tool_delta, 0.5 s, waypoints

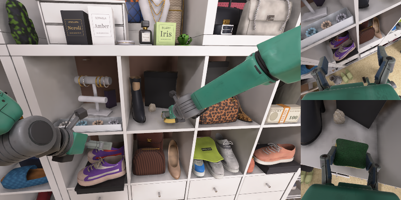R 107 297 574, -13 59 80, 99 0 16, 71. L -200 290 355, 16 65 75, 98 0 -21, 116. Base. Head 2 20. Camera 581, 0 35 94, 100 0 0

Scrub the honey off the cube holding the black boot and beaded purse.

R456501401500512500499 L500501500500500500500 B500500500 E499500
